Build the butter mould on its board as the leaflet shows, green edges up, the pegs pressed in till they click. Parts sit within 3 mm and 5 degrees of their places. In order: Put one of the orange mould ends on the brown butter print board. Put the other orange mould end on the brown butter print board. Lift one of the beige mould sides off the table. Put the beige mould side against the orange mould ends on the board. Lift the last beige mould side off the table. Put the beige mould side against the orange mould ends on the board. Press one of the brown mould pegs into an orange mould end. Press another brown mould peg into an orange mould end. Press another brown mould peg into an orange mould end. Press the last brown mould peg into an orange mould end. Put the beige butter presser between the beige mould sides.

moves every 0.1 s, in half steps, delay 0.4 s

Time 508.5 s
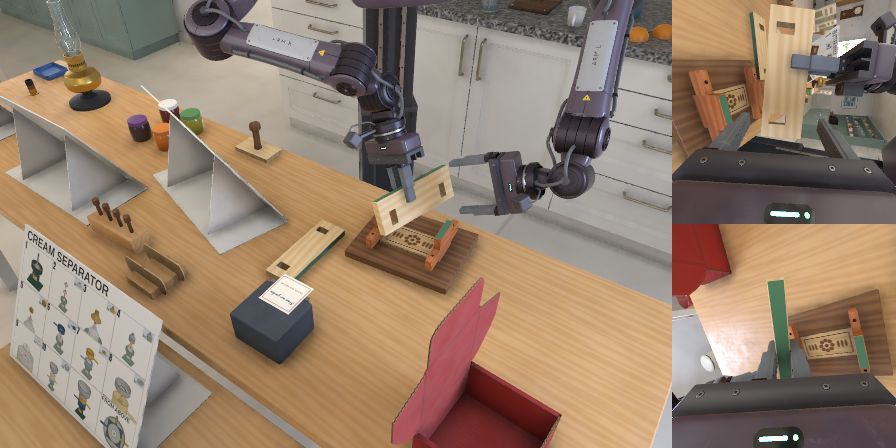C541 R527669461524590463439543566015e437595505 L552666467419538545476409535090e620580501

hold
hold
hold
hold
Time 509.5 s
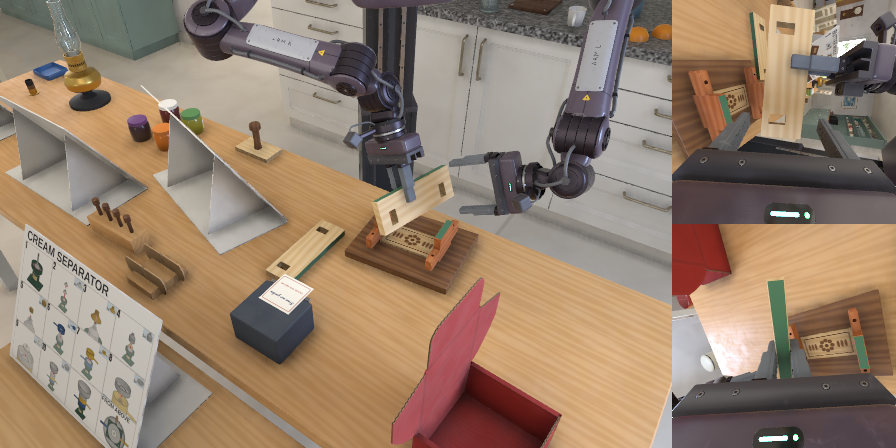C541 R527669461524590463439543566015e437595505 L552666467419538545476409535090e620580501

R527474420517544500500 L584478523499470458500
R517488427523560498500 L599472528499464448500
R502510453526568498500 L609468532499460444500
R486532481526570498500 L611468536500460442500e567452586
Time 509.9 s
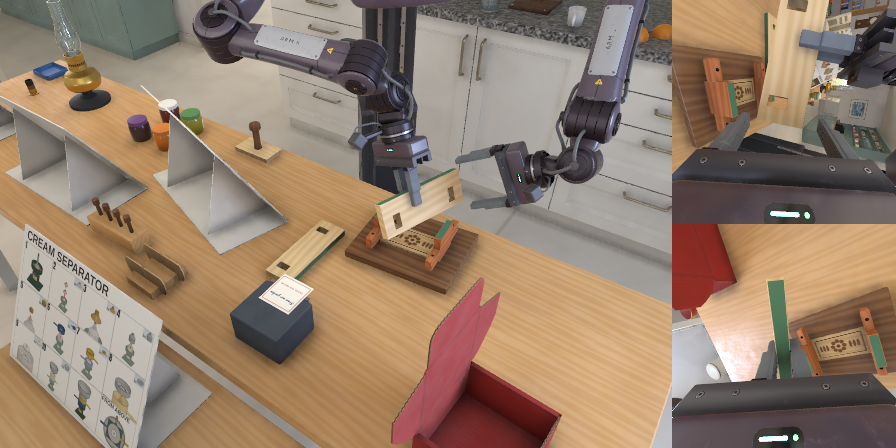C541 R530665452520591464446541574015e442595502 L559665469421548538462413532090e627575503

R472556510526570498500 L611466536500460442500
R459572533526568498500 L612464534500460442500
R452580554523560498500 L612466534500462442500
R449582569518550498500 L607468534502462443500
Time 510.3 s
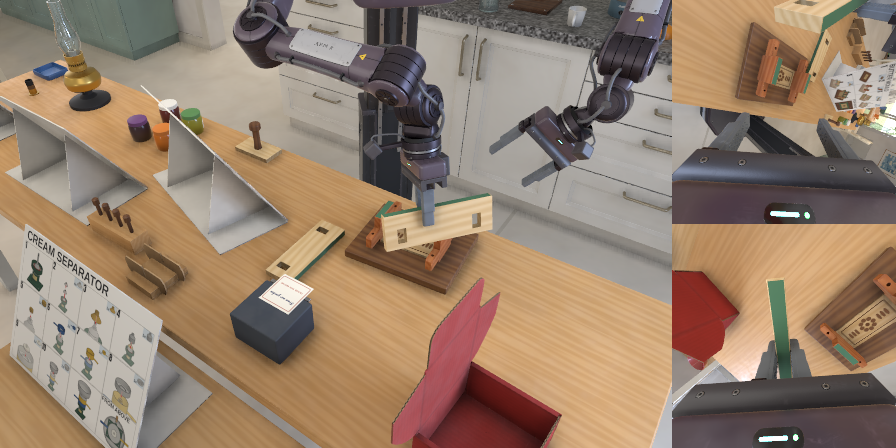C541 R533666438507597475486525596015e461594494 L582659474438577516425436516090e647560519

R450578575514538497500 L594470529501468452500
R458568570511528498500 L575474524501474462500
R469546554506516499500 L553482519502482472500
R482526534503508499500 L532490510501490484500
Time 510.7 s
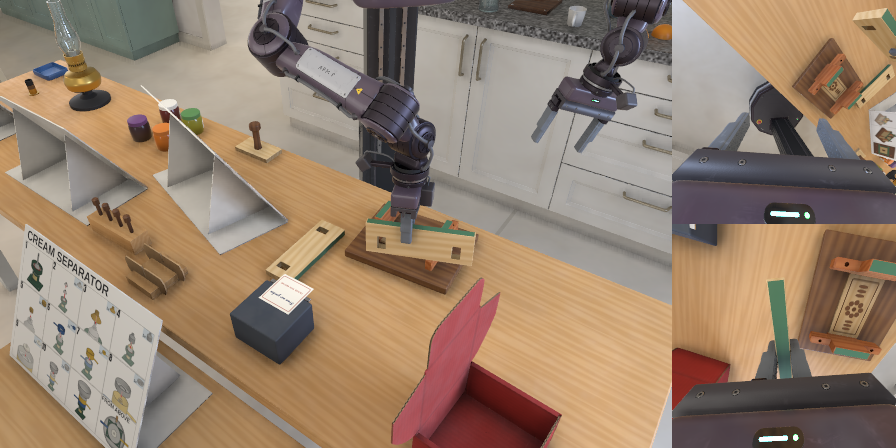C541 R525682447500600492534507594015e467600497 L607651481473596502404473490090e658553538

R492512516503504499500 L514496504
L502498501502498497500
hold
L496498502500500500500
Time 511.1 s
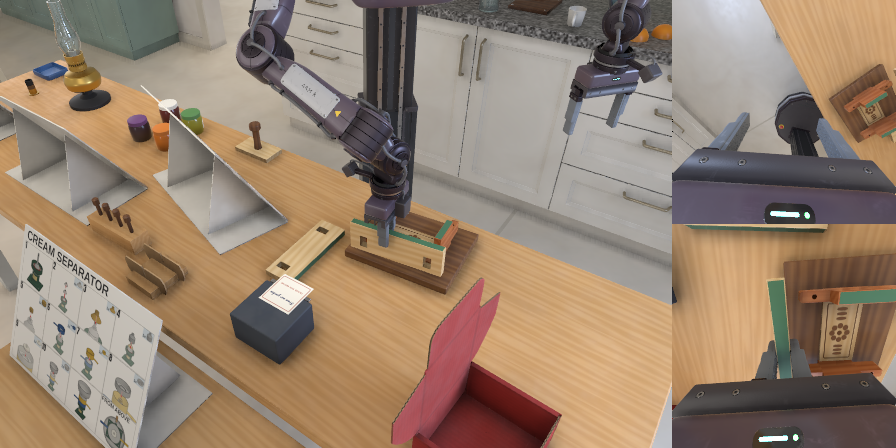C541 R517695460500600499550501586015e459609505 L621647486498600499404498473090e660552545

hold
hold
hold
hold
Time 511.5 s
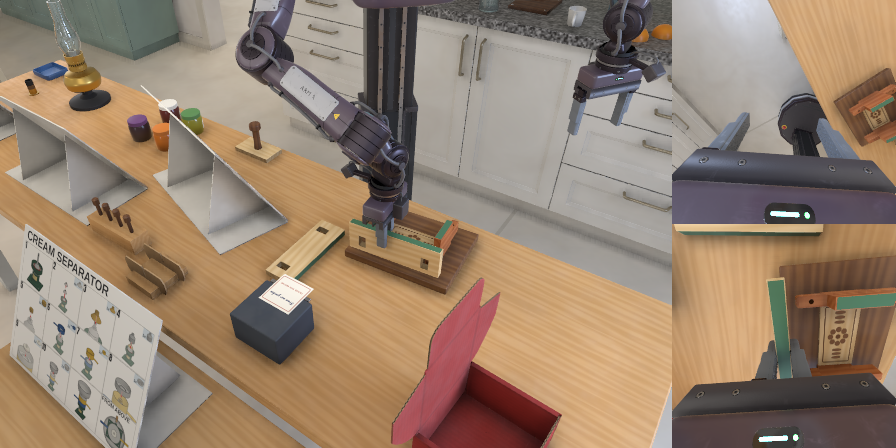C541 R516697461500600500552500586015e459609506 L623647486500600500404500471090e660552544

R497498501
R497496501 L496498502
R496496502
L496498502
hold
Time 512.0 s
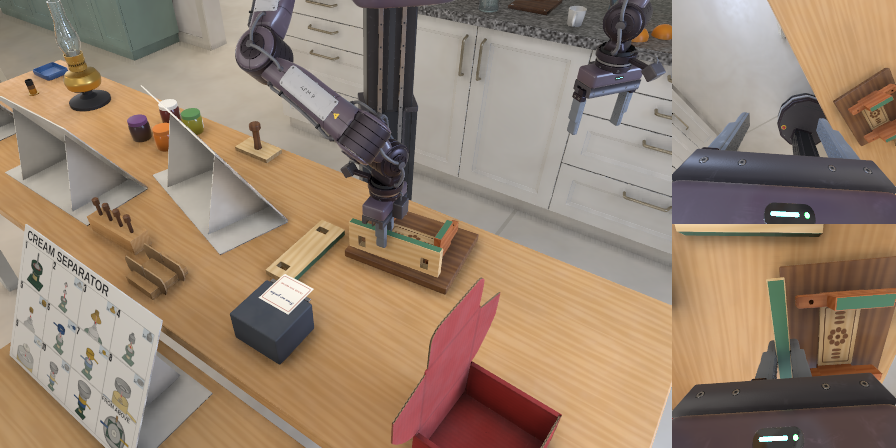C541 R516696461500600500551500586015e459609506 L623646486500600500404500471090e660552545

hold
R498508503
R499520504
R500526507498502499500
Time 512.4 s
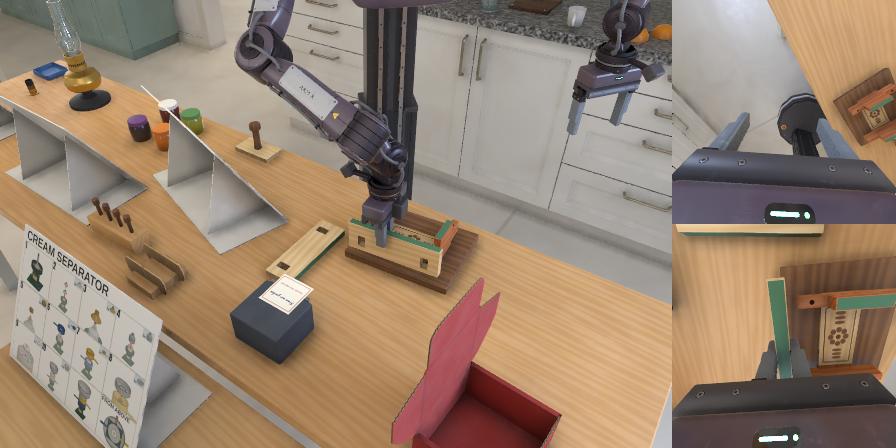C541 R516696461500600500551500586015e458609506 L622646486500600500404500471090e660552544

R500528507
R500524507
R501516506
R498506503
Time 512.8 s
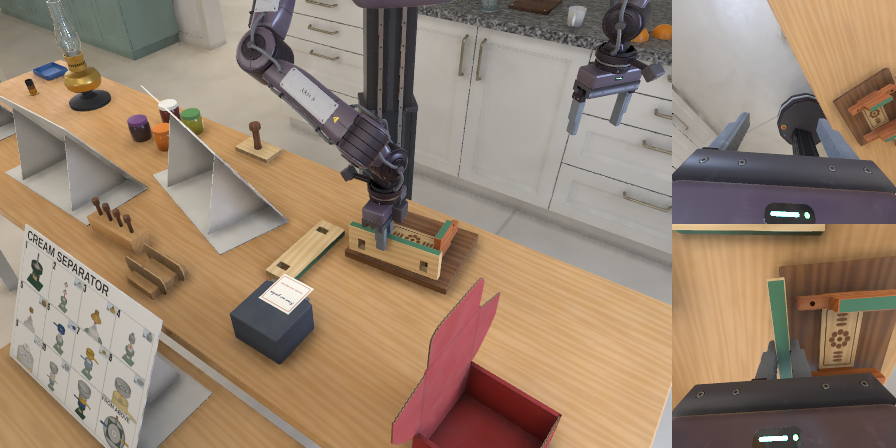C541 R516699461500600500552500586015e459610506 L622646486500600500404500471090e660552544

R496500502500500500500
hold
hold
R504500512
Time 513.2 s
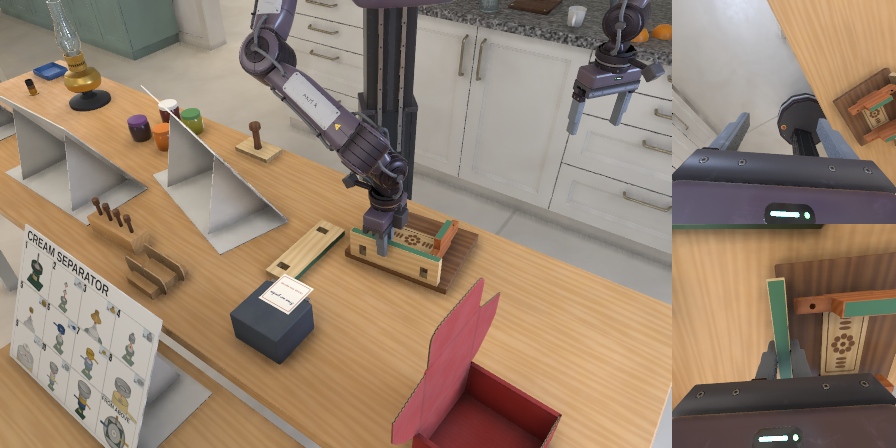C541 R517704462500600499552500585015e460611507 L622646486500600500404500471090e660552544

R510500521
R514500526
R514500529e504502501
R515500532500500500500
R514500529
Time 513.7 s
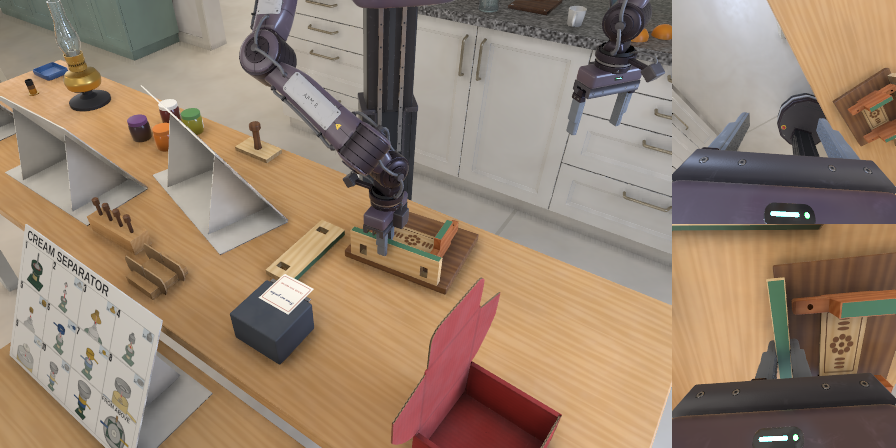C541 R517704463500600499552500585015e460611508 L622646486500600500404500471090e660552544

R513500528
R512500525
R509500518
R505498513
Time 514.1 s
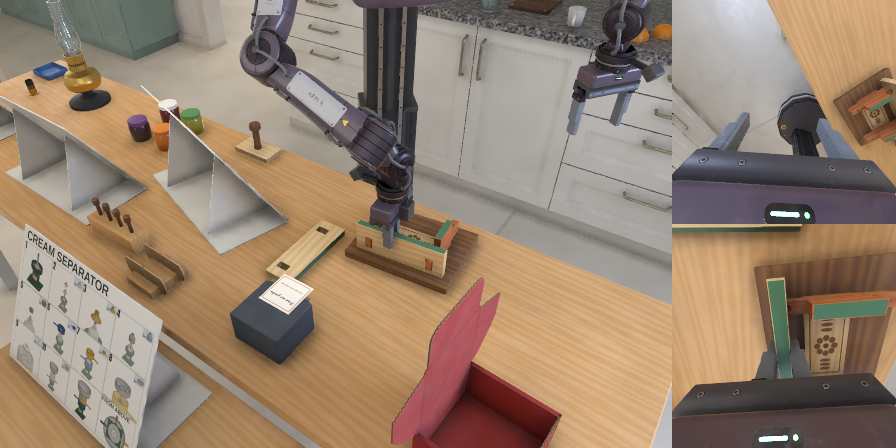C541 R521704469500600499553501585015e460612509 L622646486500600500404500471090e660552544

hold
R499498504
hold
hold
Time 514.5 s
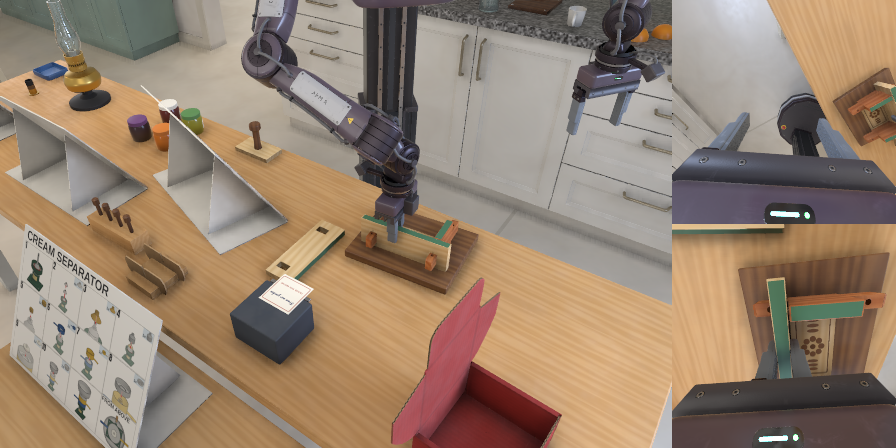C541 R523704473500600499553501585015e460614510 L622646486500600500404500471090e660552544

R498500503500500500518
hold
hold
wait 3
R499488502
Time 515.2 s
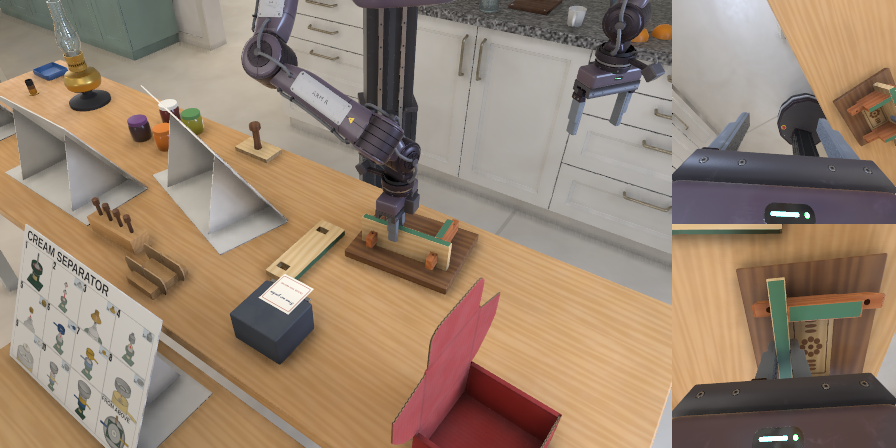C541 R524704473500600499552501585016e460614510 L622646486500600500404500471090e660552544

R499472502
R496450499500502500540
R493424500498504499540e487478479
R478414507498520499540e471462471
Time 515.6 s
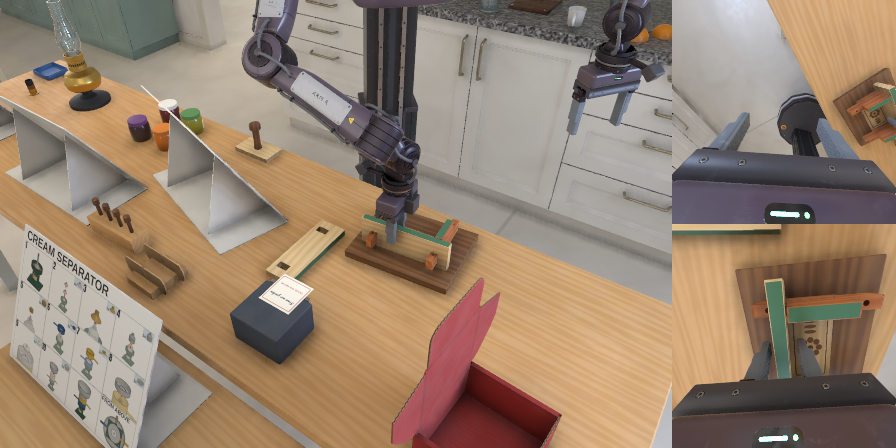C541 R524703474500600499552501585033e460614510 L622646486500600500404500471090e660552544

R459418514500544500540e451442465
R441438520502562501540e436430466
R428462524503572499528e431434480
R426484527503576499500e434462509
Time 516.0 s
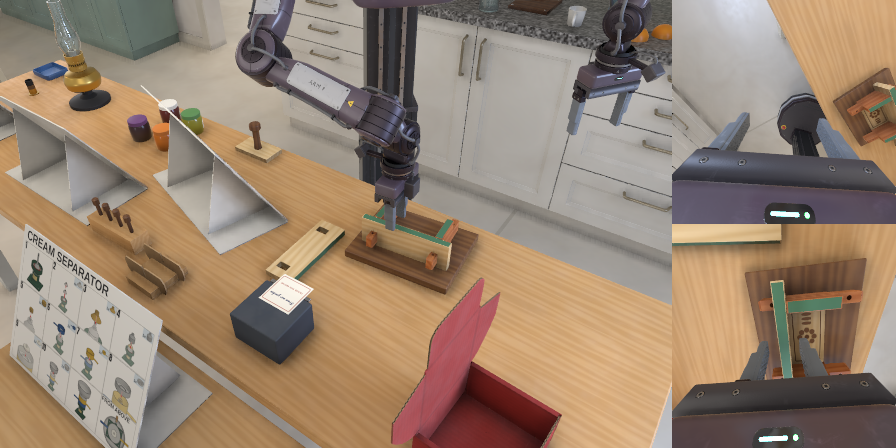C541 R523691473501600498555501583047e458612509 L622646486500600500404500471090e660552544

R426500527501576498500e438486531
R427516526501576498500
R427528526500578500500
R428540524500576500500
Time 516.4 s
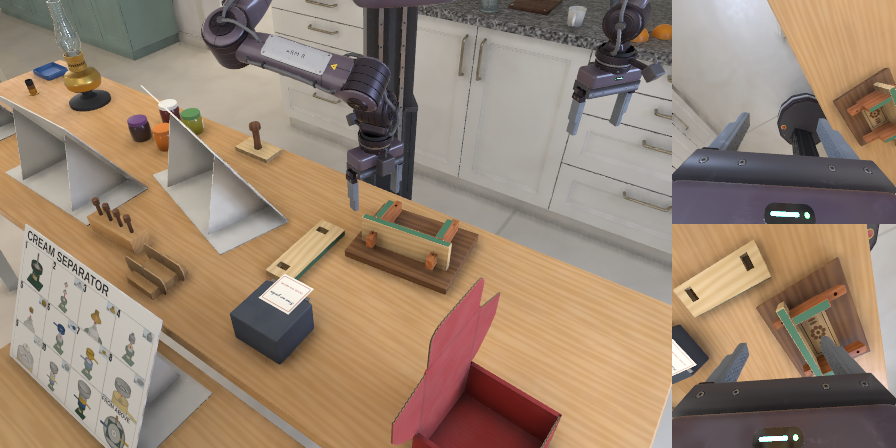C541 R510680478500600499588501548097e444599503 L622647486500600500404500471090e660552544

R430556525501574498500
R437566522501566498500 L499498502
R446570519500554500500
R462560513500540500500
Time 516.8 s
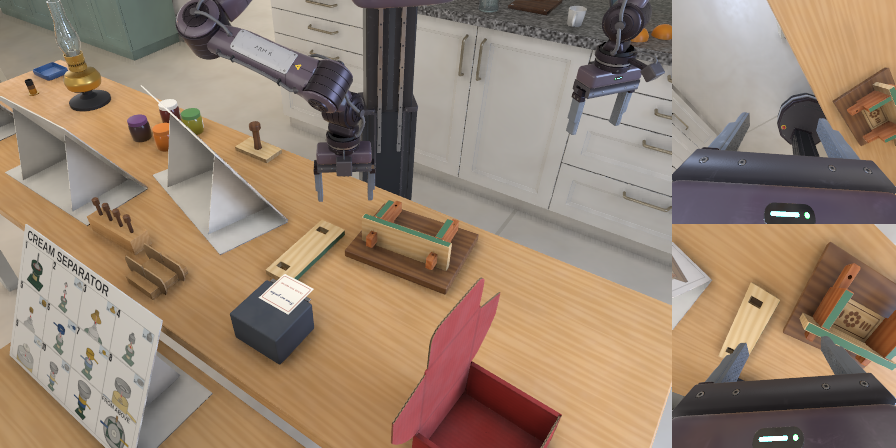C541 R494684483500600499600500491097e431597512 L622646486500600500404500471090e660552544

R477544509500524500500
R489524505498512499500
hold
R499500502
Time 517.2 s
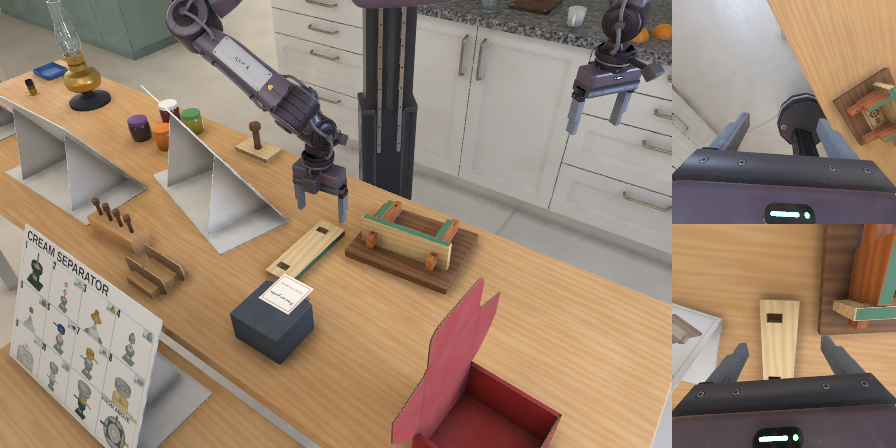C541 R482699488500600500585500447097e423599523 L622646486500600500404500471090e660552544

hold
hold
R499514502
R502532501e516510491
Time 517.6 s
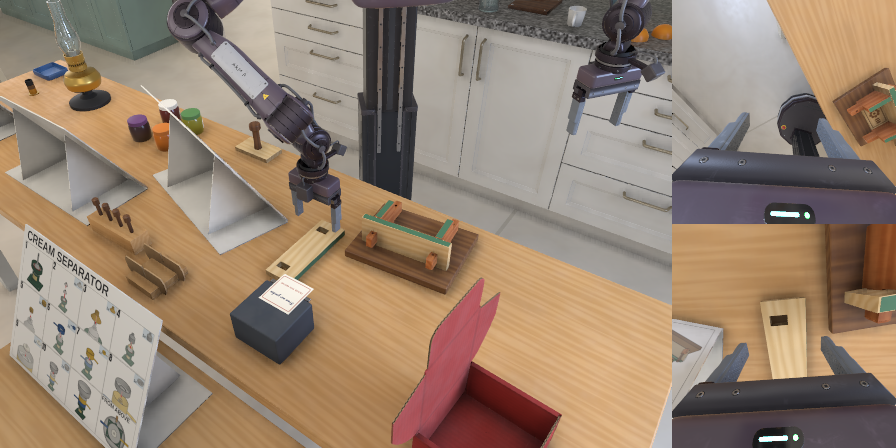C541 R480703488500600500580499440097e423600526 L622646486500600500404500471090e660552544

R502548501
R501556498500500500500
R501552503
R500536500
R499518502
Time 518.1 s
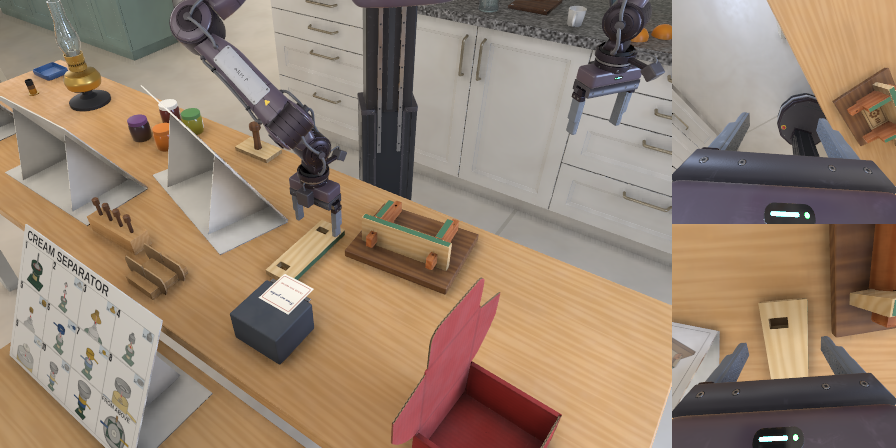C541 R480708488500600500580500441097e424601525 L622646486500600500404500471090e660552544

hold
hold
R499498502500500500460
R499498502500500500460
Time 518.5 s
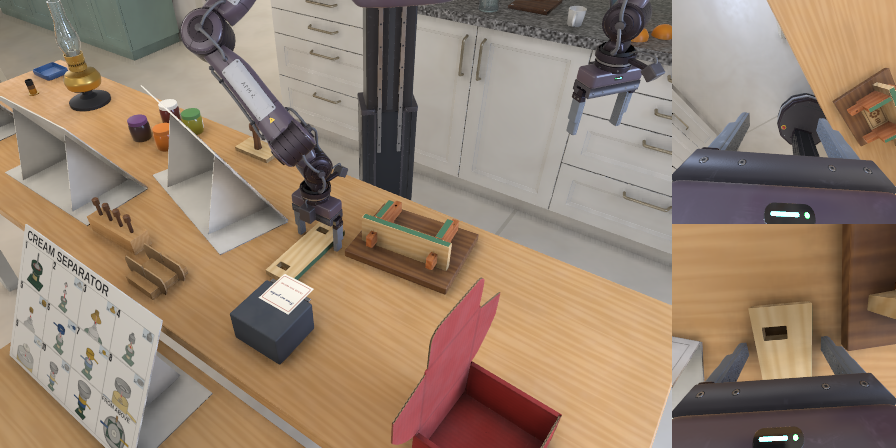C541 R480718487500600500580500440097e428605525 L622646486500600500404500471090e660552544

R500498500500500500460
hold
R499498502500500500460
R499498502500500500460
R499498502500500500490
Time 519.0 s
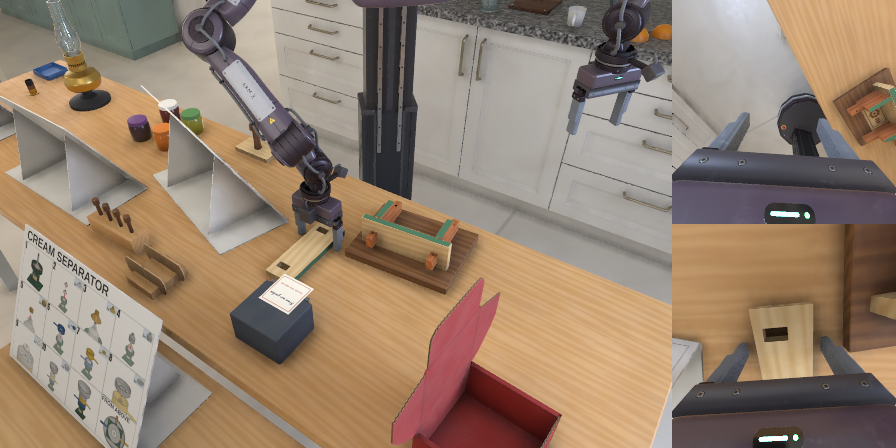C541 R480718488500600500580500441089e429606525 L622646486500600500404500471090e660552544

R499500502500500500490
R499500502500500500490
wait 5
R499484502 L482504505499502502460
R501466503 L463510509498504506460
R508444506498498496500 L431518516498506511460e493498478
R518426512497494491500 L403526522497508515500e490506469
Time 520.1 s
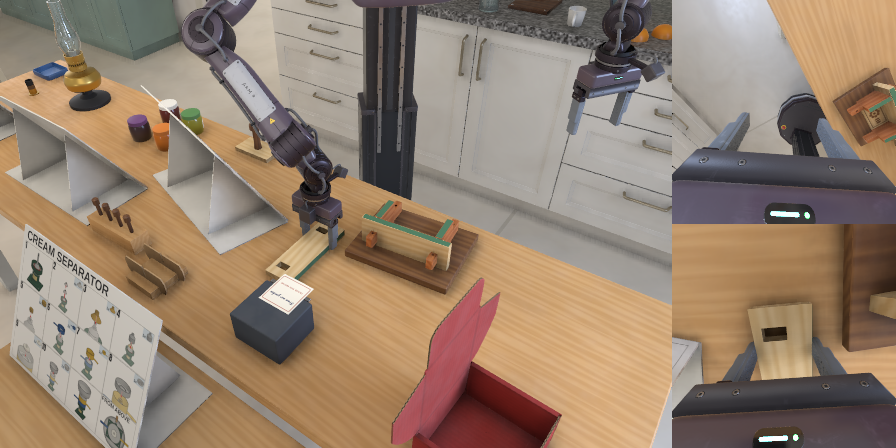C541 R480718487500600500580500441069e429606525 L622646486500600500404500471090e660552544

R540414520493488481500 L387532525497510519500e489520466
R559412527491484470500 L380534525495510521466
R576416534490480462500 L377534526494510523500
R589422540487476458500e466466525 L377534526496510524500
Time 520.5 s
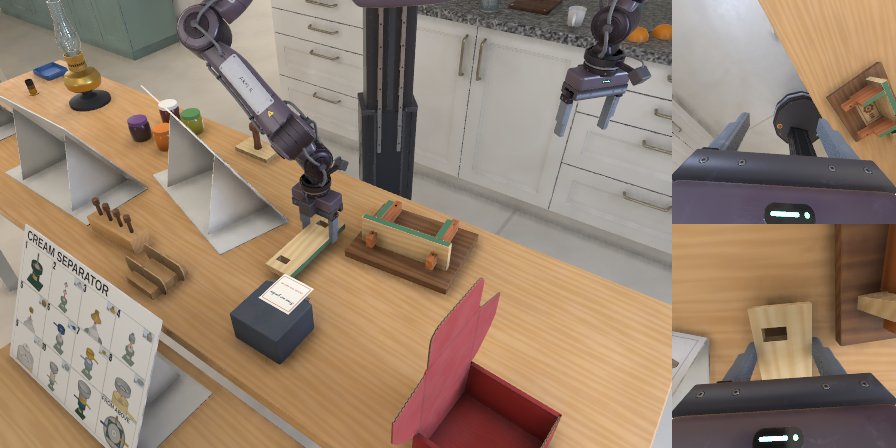C541 R481711488501600500581499441069e426603525 L614649487495600499404495474090e659552542

R597432546486472452500e473472525 L377534526497512522500
R602440549486470449500e482486527 L378534524495512521500
R607450553484470446500e492500523 L383532523495510521500
R610460555485470444500 L396528522497508519500
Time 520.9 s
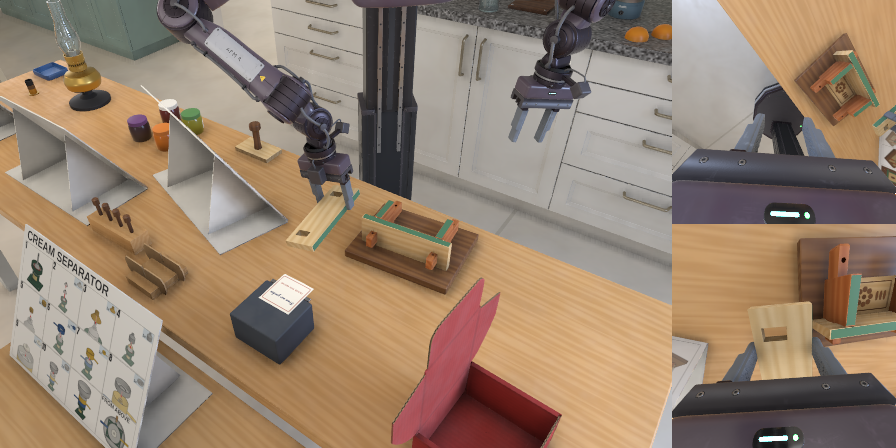C541 R493693493522597495585478452069e417595531 L588657492481598497404480482050e656556534

R610478555485470444500 L424520516496506514500
R606494554484472446500 L454514510496504509500
R587514546485476454500 L479506505
R566528537489482466500
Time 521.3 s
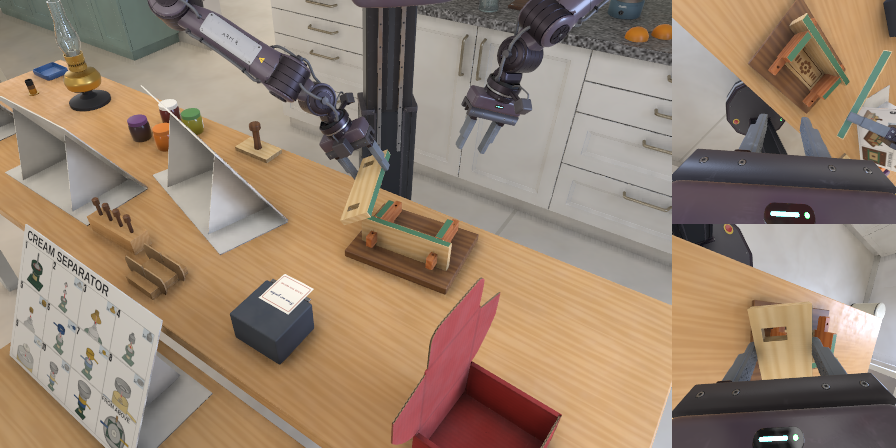C541 R515679504558582494578443474069e412592536 L562664498465594498407465490044e648564521

R543528526493488478500
R525518517496492488500
R510510507
hold
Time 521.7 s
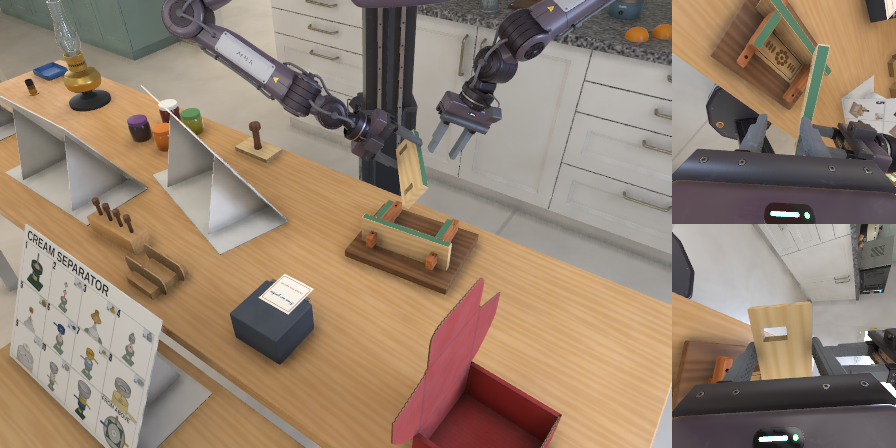C541 R537678514585553502553415497069e418602538 L550668500458591497409458494044e644569516

hold
R501498503498500499500
R501498503
hold
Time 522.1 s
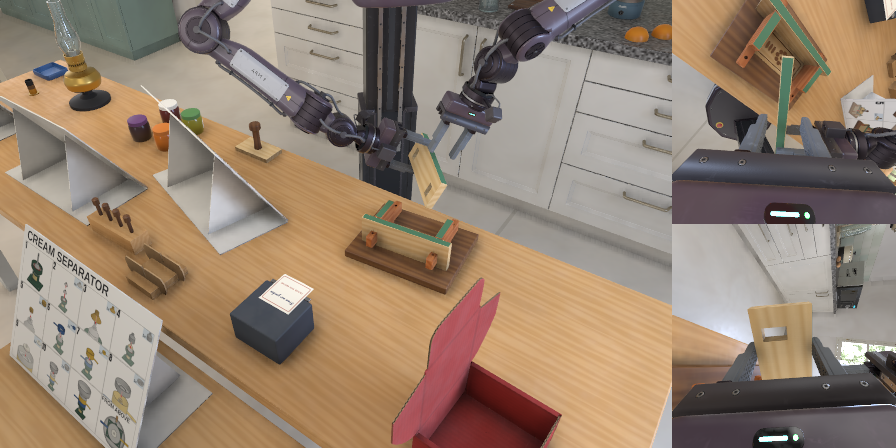C541 R544682518590543506543410503069e424608538 L550668500458591497409458494044e644569516

hold
hold
L502500501
R502500501
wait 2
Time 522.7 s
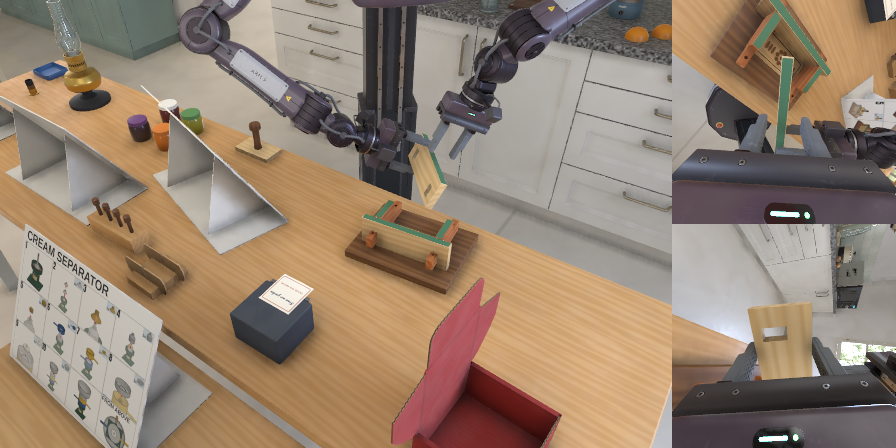C541 R544682518590543506543410503069e424608538 L550668500458591497409458494044e644569516

hold
L493516503e491504489
L486532503499502502500
R499498502 L482540502
L480544501
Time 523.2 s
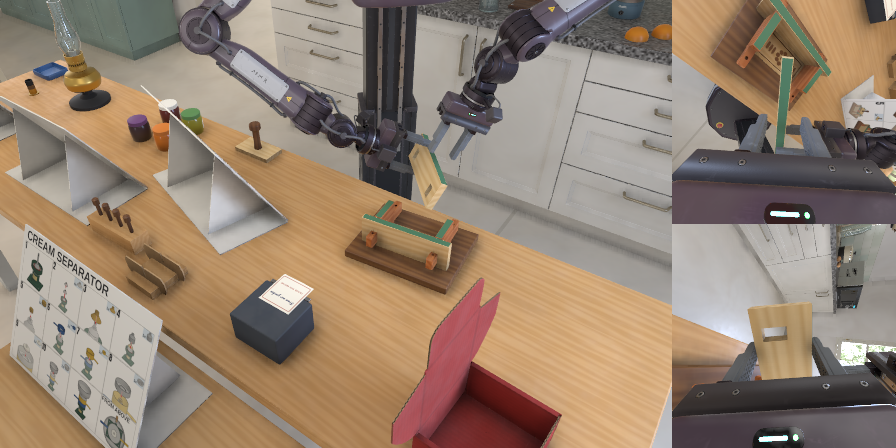C541 R544682518590543506543410503069e424608538 L550668500458591497409458494044e644569516

L483538500
L487528501
L492516502
hold
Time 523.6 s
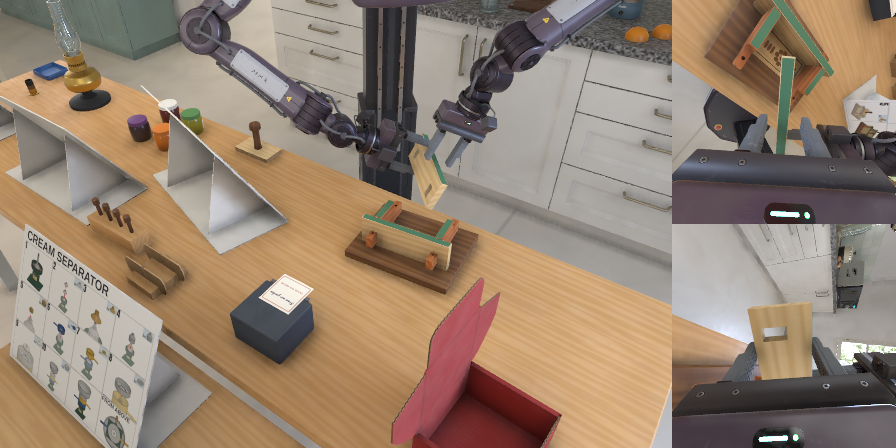C541 R544682518590543506543410503069e424608538 L548674500458591497410457495044e641572514

hold
L501498503500500500460
L501498503500500500460
L501498503500500500460
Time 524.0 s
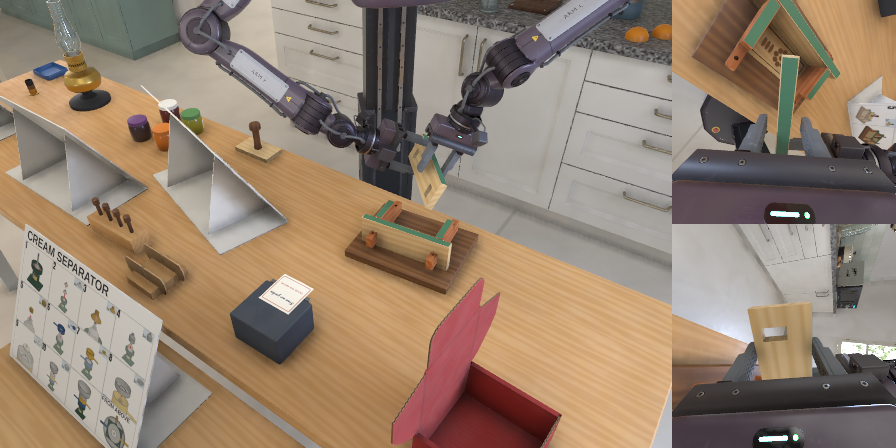C541 R544682518590543506543410503069e424608538 L545681500458590497410457495044e637577511

hold
hold
L501500503500500500464
hold
hold
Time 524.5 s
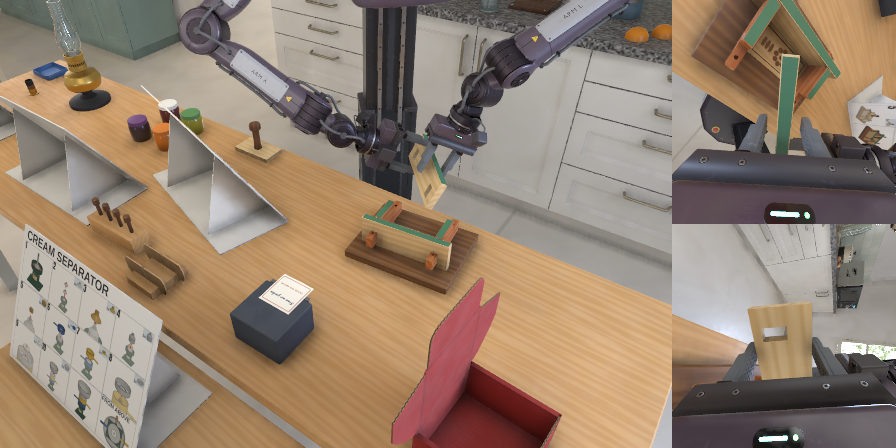C541 R544682518590543506543410503069e424608538 L545681500458590497410457495043e637577511

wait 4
R501498503500500500521
hold
L500498500
hold
hold
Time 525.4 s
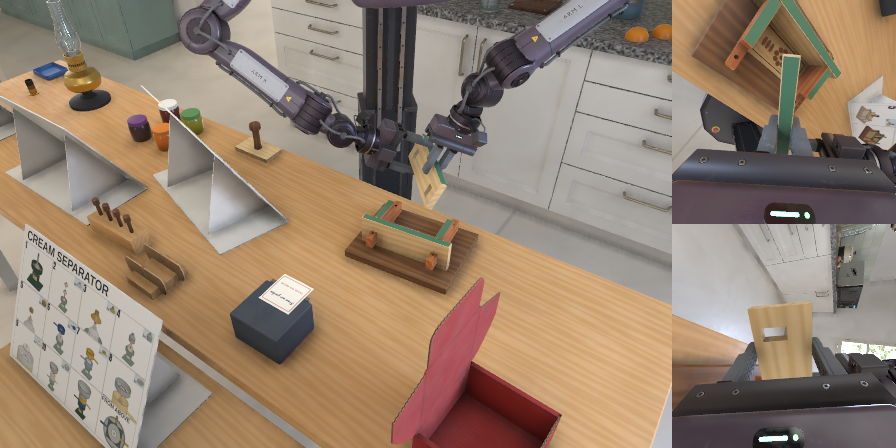C541 R544682518590543506543410503069e424608538 L545681500458591497410457495016e637577511

hold
R492496502 L501498503
R477488499
R452480496
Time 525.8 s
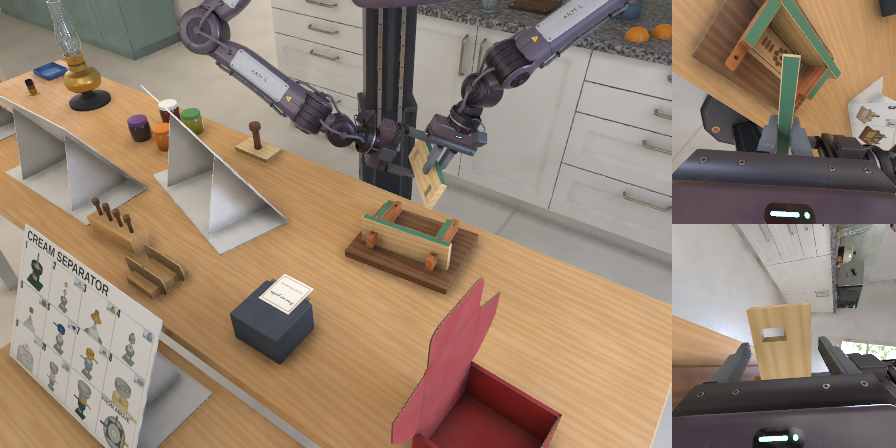C541 R544682518590543506543410503090e424608538 L545681500458591497410458495016e637577511

R425470493501500503500e455444503
R408474479498500513500 L499490502500498500500
R399490456497500529500 L501478503500496500500
R395502441498500542500 L503454502501494498500
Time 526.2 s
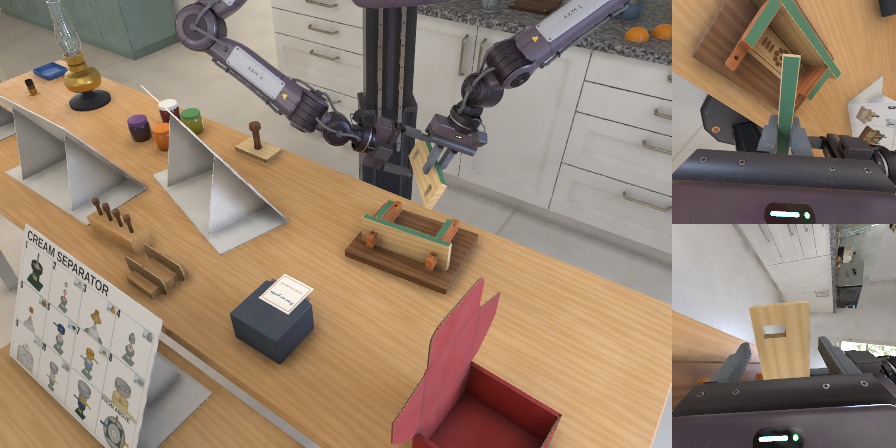C541 R541680518590543506543410503090e422606538 L545681500458591497410457495016e637577511

R391506436498500547500 L506424499503490495500e509458497
R388506434496500548500 L506402499506482492500e507446493
R386506433495500550500 L507390500507474490500e503438492
R385506435495500550500 L512400501510464485500
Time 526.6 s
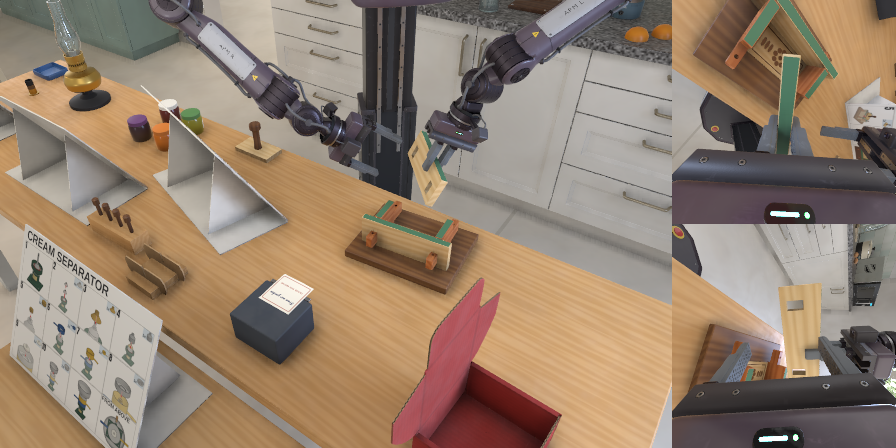C541 R519677511582556505556417504090e412593539 L545677500458591497410458493016e638576512

R385504435498500549500 L516424498515450478500
R383504434498500549500 L518472498515442474500
R384502432497498551500 L518528498515438474500
R391502436496498548500 L516574498516444477500
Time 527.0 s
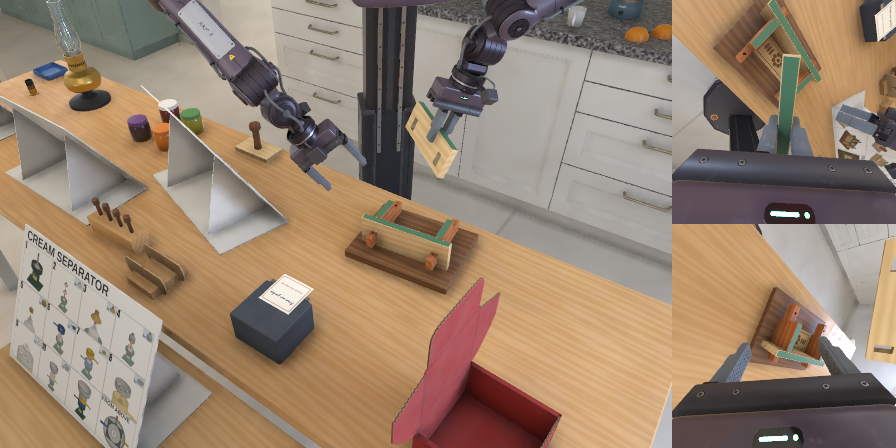C541 R494678496556582503582443505090e408582537 L546656499465593494410464476016e640565511

R405500444497500541500 L513600499512454482500e445552470
R425498457497500534500e515502467 L513610502509466487500e453558483
R452498475499500523500 L509612504506476492500e461564493
R476498489498500513500 L508608506504482493500e465562498
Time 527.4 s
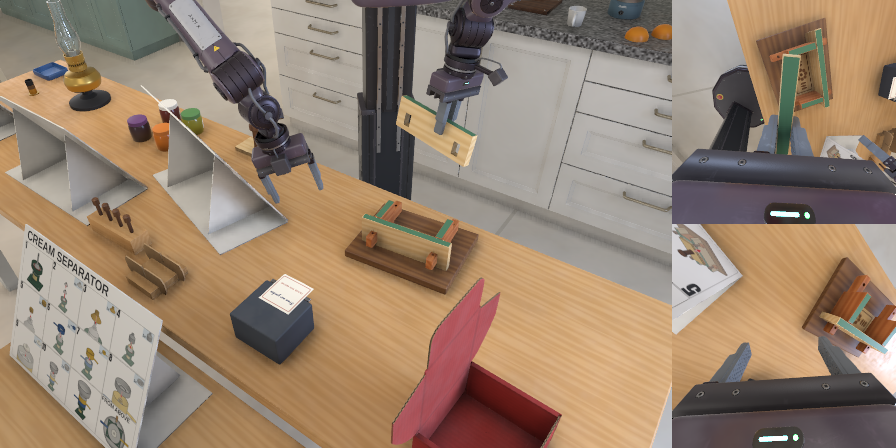C541 R468679481523597502597477507090e409580532 L550655498485599494424485436016e631561504

R494500498 L507600504503486495500e467558502
L505580503501488496500
L503552502499492497500
L502528501
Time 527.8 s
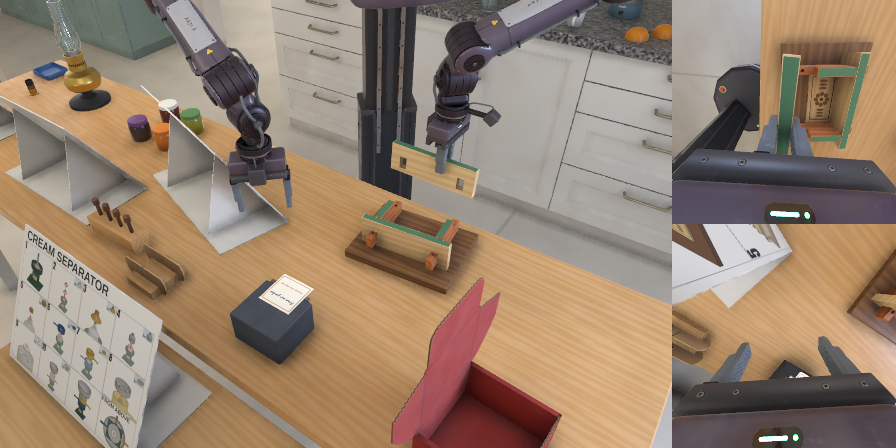C541 R453679472501600500600499506090e411580527 L552680498497600499441497419016e620574499

hold
hold
hold
hold
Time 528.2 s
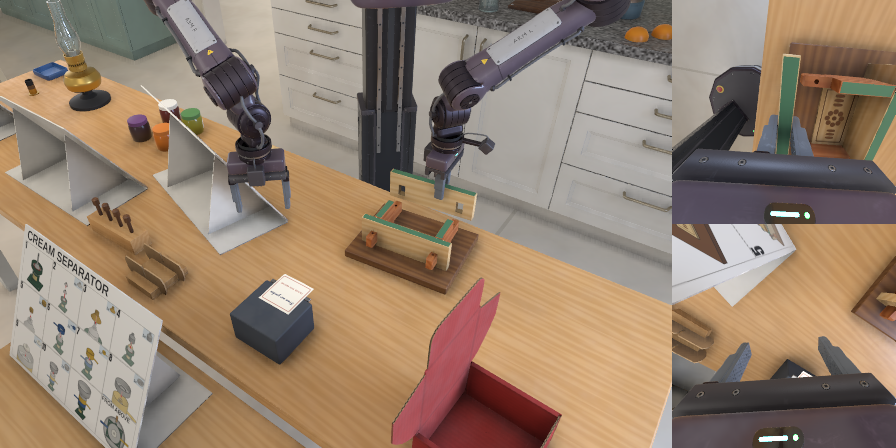C541 R453679472500600500600500507090e411580526 L552696498500600500447500415016e615584500

hold
R502496504
L503498502
hold
R502498501
hold
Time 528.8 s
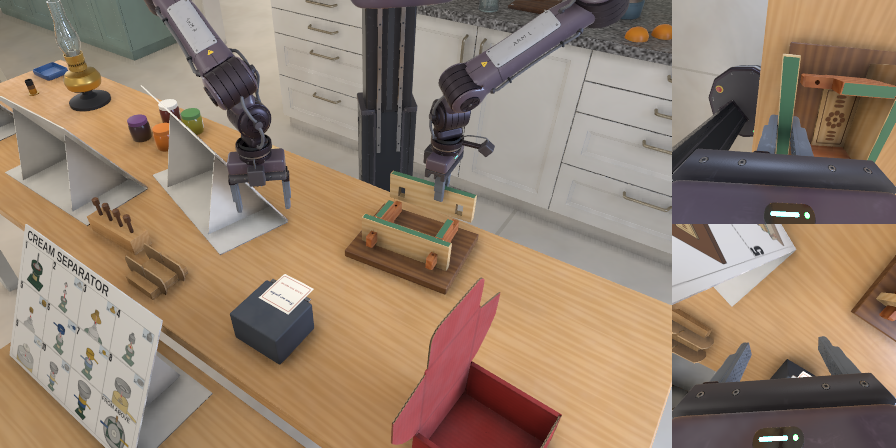C541 R453679472500600500600500507090e412580526 L552696498500600500447500415016e614585500

hold
L500508500
L499518497502500501500
L499526494
L499528494
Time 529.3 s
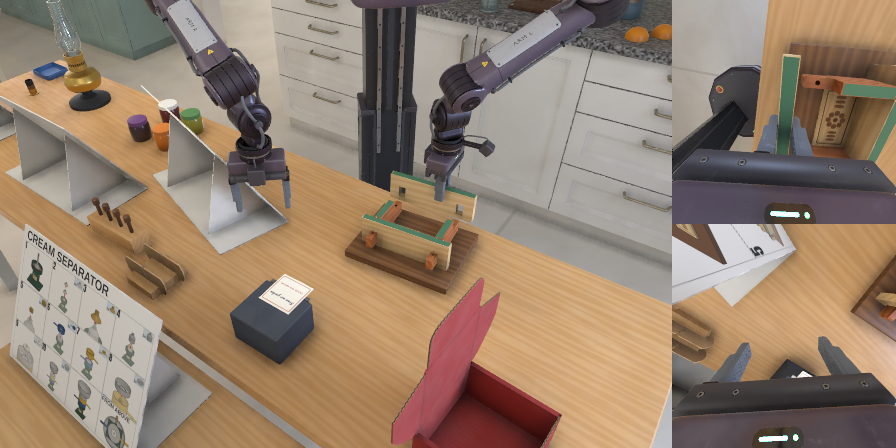C541 R453679472500600500600500507090e411580526 L552696498500600500447500415016e615585500

L499522497
L500514500
L501506503
hold
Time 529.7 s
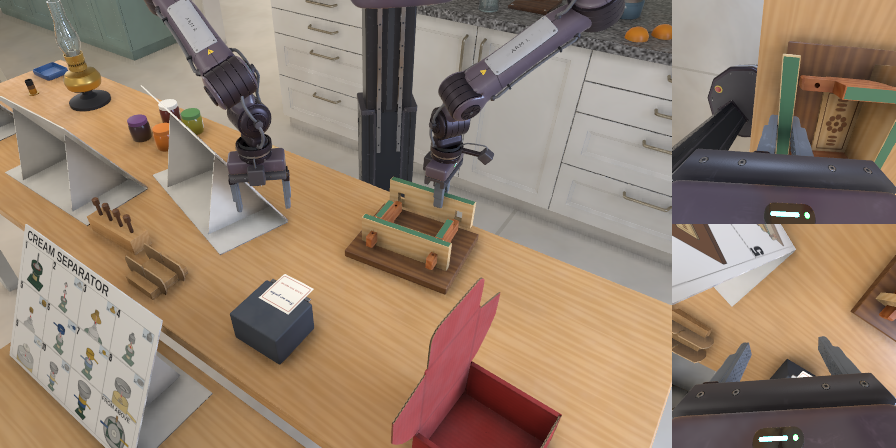C541 R453679472500600500600500507090e411580526 L552701497499600501447500415016e613587501

hold
L494500491
L487500479
L483500472
L482500469
